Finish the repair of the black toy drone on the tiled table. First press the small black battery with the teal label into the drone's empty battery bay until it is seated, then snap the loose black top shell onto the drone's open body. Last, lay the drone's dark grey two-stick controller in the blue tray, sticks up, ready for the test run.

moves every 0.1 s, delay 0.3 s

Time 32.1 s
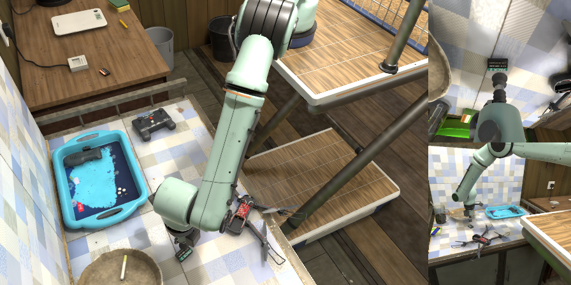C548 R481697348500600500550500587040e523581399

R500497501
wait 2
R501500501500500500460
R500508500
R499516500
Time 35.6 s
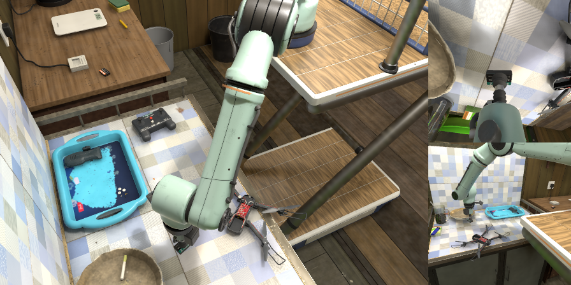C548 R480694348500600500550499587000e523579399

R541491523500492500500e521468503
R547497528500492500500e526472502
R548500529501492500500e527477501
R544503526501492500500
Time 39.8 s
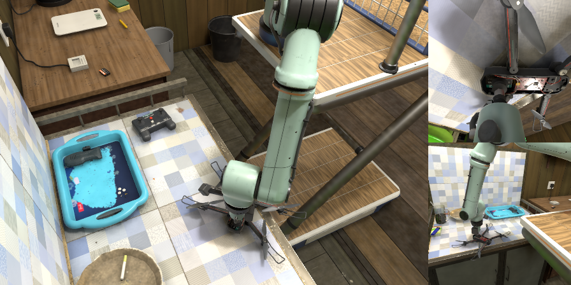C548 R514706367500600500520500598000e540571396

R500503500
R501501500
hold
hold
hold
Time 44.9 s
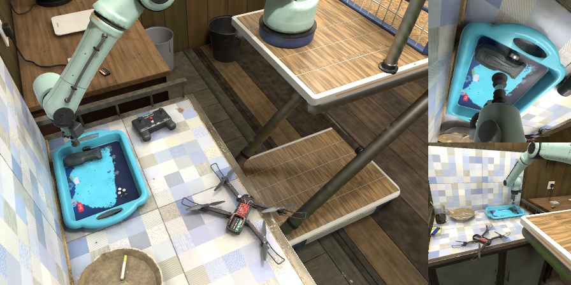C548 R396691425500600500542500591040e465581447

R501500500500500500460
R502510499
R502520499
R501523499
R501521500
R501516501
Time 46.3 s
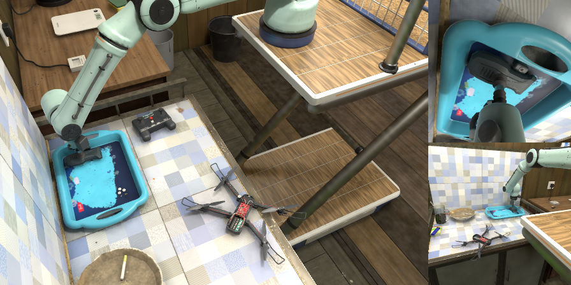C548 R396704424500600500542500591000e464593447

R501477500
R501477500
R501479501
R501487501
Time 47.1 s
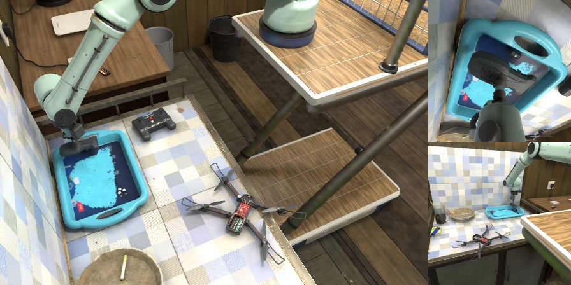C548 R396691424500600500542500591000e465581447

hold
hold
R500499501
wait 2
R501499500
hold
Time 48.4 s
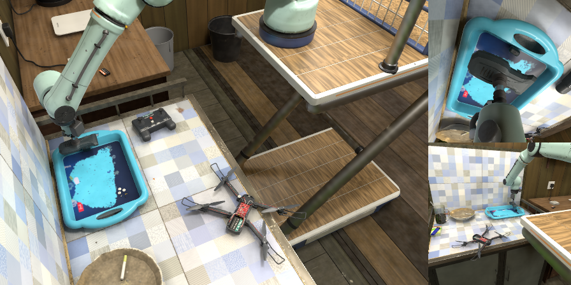C548 R397688424500600500540500592000e465578446

R551498478500492500500
R553499478500492500500
R554499478500492500500
R554499477500492499500
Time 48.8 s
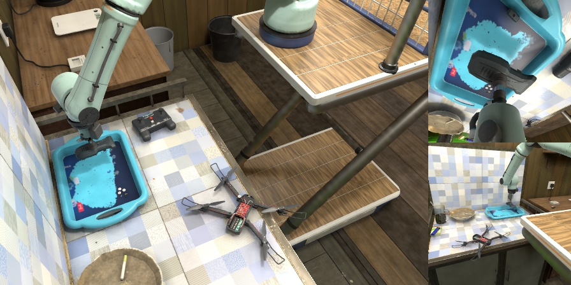C548 R415685416500600500529500596000e472567440

R554499477501492499500
R554498477500492500500
R554499477500492500500
R553499477500493500500
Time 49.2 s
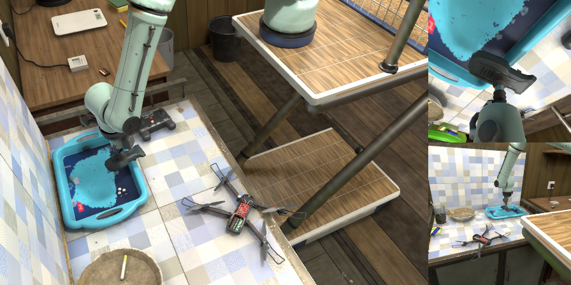C548 R438685406500600500517500599000e484558431

R553499477500493500500
R553499477500492500500
R553499477500492500500
R553499478500492500500
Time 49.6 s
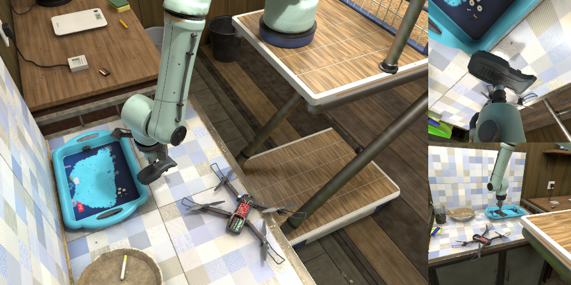C548 R464685394500600500504500600000e502552418

R554499478500492500500
R554499477500492500500e536497487
R552499477500492500500e534498489
R548499479500492500500e535499489
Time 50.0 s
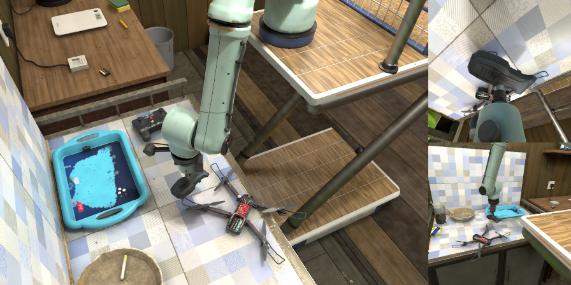C548 R485685386500600500493500600000e514550412

R543500482500492500500
R536502485500492499500
R526505490499493499500
R515509494499495500500
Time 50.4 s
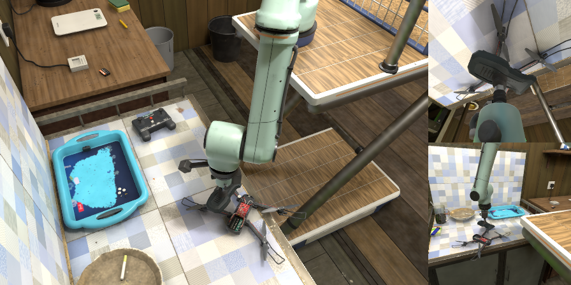C548 R507685376500600500481500598000e531549406

R508509497500497500500
hold
hold
hold
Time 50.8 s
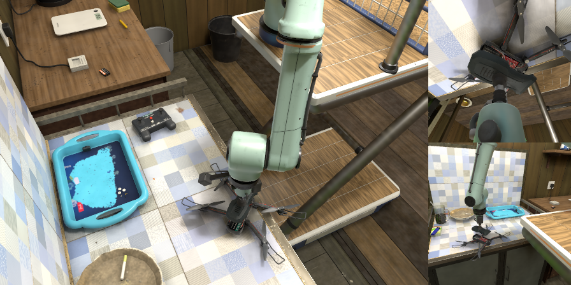C548 R517688372500600500472500596000e539552403

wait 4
R499509502
R498518503
R499520502
R500517501
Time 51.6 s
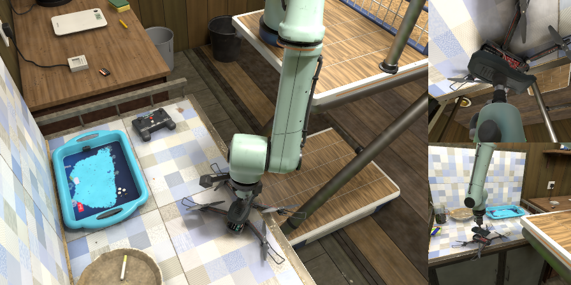C548 R517690372500600500472500596000e538554402

R500513501
R500509501
R501508500
R501508500
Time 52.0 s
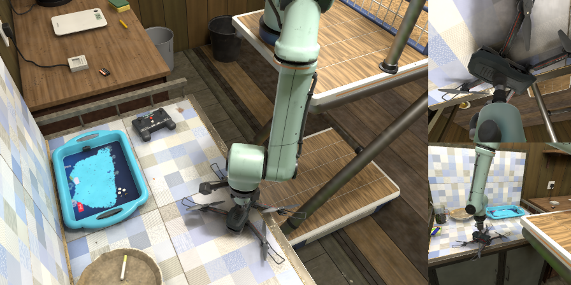C548 R516698372500600500472500596000e538561400

R500509500
R500513501
R500515501
R501515501
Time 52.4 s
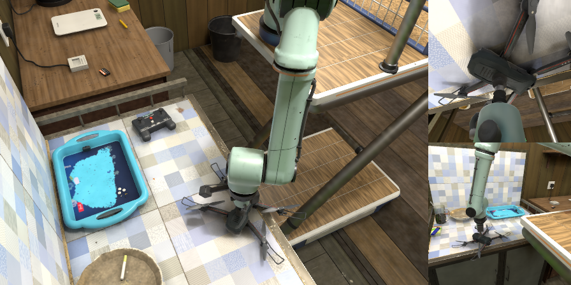C548 R516700372500600500472500596000e538563399

hold
R501512501
hold
hold
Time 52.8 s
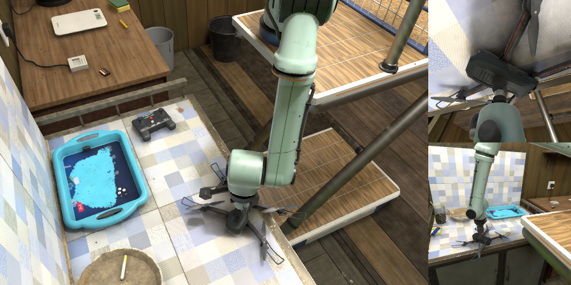C548 R516702372500600499472501596000e538565398

R501505501
R501499501
R501495501
R500492500
R500493500
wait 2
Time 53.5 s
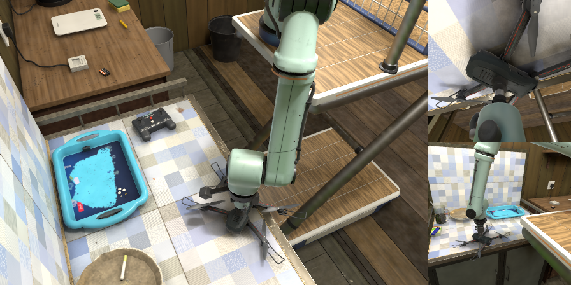C548 R516700372500600500472500596000e538563399

hold
R500502500
R500505501
R501504501
hold
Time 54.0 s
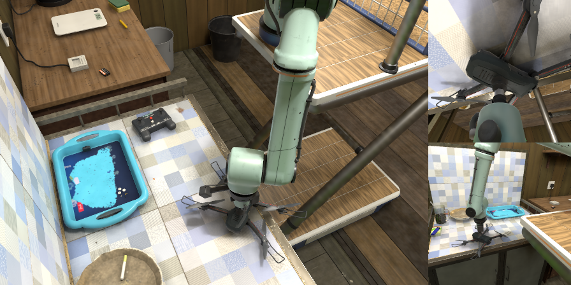C548 R516700372500600500472500596000e538563399

hold
hold
R500499501500499500530
hold
R500499500
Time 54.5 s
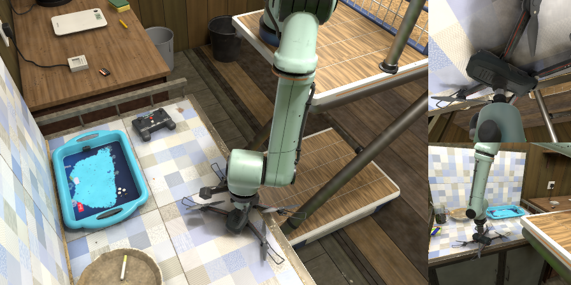C548 R517702372500600500472500596000e538564399

hold
hold
hold
R501499501
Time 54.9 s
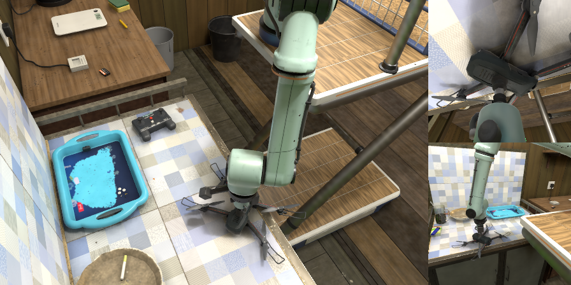C548 R516701372500600500471500596040e538564399

hold
R500493501
R500483501
R498474504
R493468511
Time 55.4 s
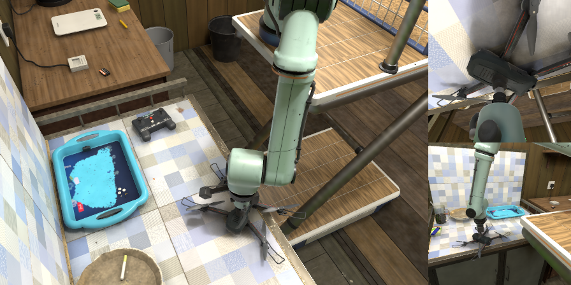C548 R516700372500600500471500596040e538563399

R484472524500501500500
R474483539
R467492548
R465497551
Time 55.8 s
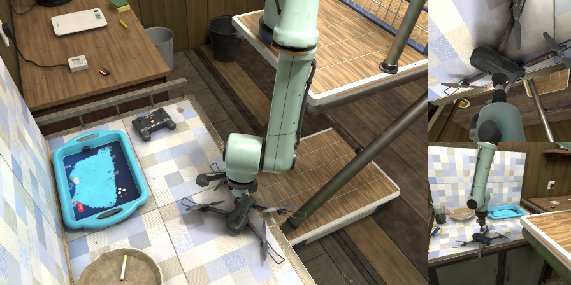C548 R514689375500600500471500596040e537554402

R464499552
R464499552500501501500
R464499552
R465499552
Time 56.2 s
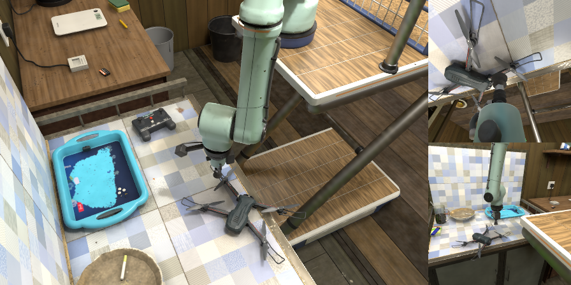C548 R499687396500600500472500596040e524547409

R465499552
R465499552
R465499552500501500500
R464499552
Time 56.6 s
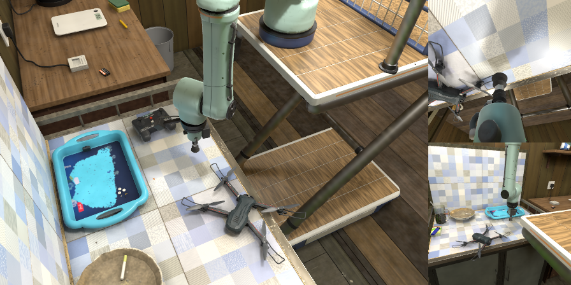C548 R483687419500600500472500596040e507545418

R466499551
R468499548
R472499542
R476499535500501500500
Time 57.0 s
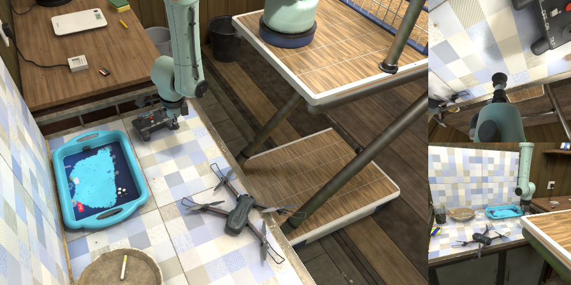C548 R466687444500600500473500596040e485545438

R481499527
R487500519
R493500512
hold
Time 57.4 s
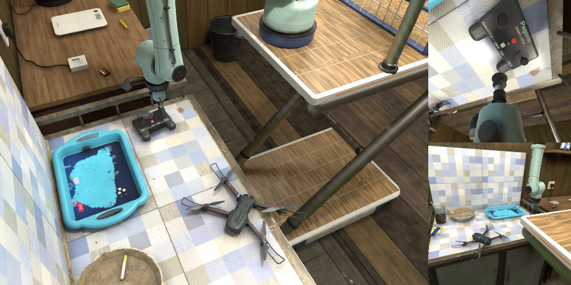C548 R455687460500600499474501597040e475545453

R500499501
hold
hold
hold
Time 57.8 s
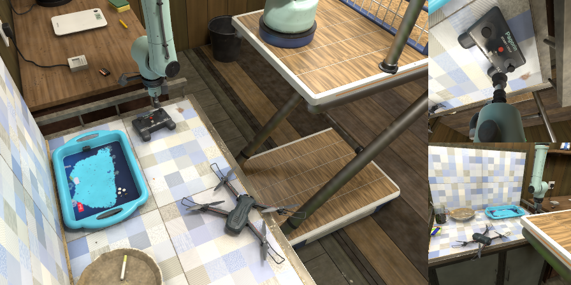C548 R453687463500600500474500597040e473545456

hold
R502499499
R502499498
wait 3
R501512499500500500460
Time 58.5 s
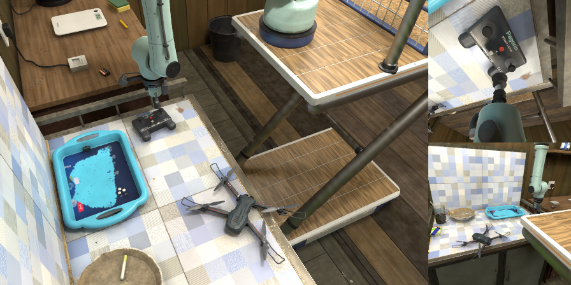C548 R453687463500600500474500597040e473545455

R501525498
R500528499
R501524500
R501518500
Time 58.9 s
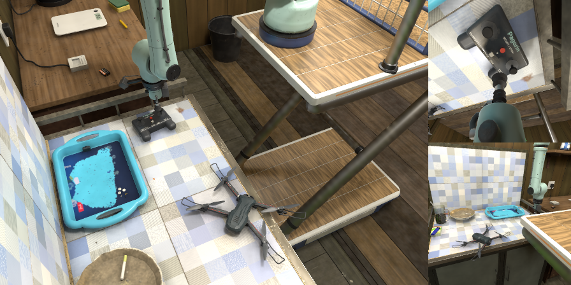C548 R453693462500600500474500597040e471551453

R501513500
R501506500
R501501500
hold
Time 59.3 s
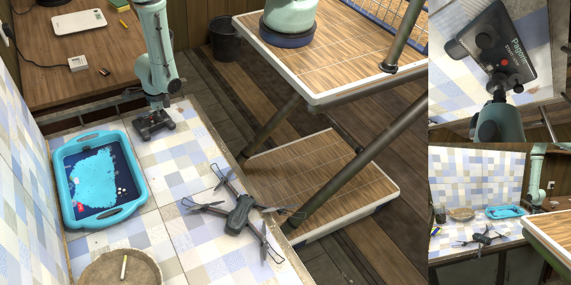C548 R453702462500600500474500597000e469560450

R501500500
R501494500
R501487500
R501480500
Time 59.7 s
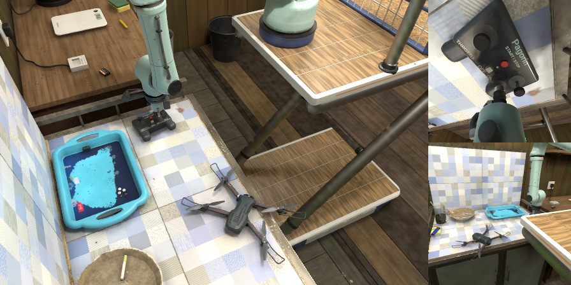C548 R453702462500600500474500597000e469560450

R500477500
R500477500
R501479501
R501487501
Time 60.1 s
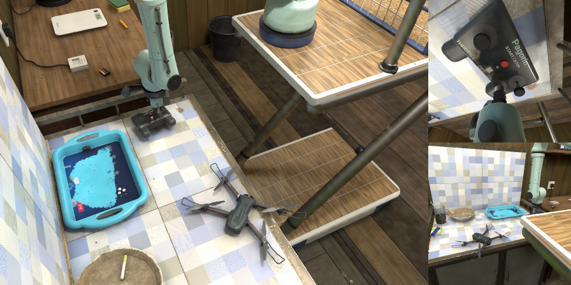C548 R453695462500600500474500597000e471553452

hold
hold
hold
hold
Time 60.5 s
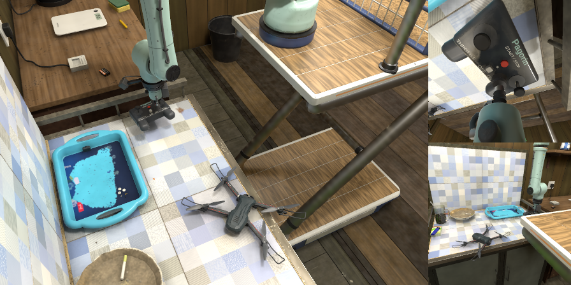C548 R453689462500600500474500597000e472548454

hold
R500499501
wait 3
R499490498
R496482494
R489484484500501500500
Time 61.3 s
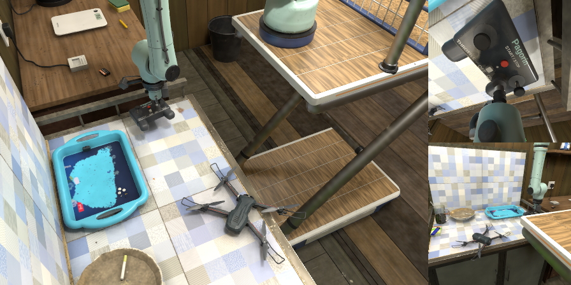C548 R453689463500600500474500597000e472548454

R482491473500502500500e503496498
R477495465500503501500e500503496
R474498462500503501500e498508494
R472499460500503501500
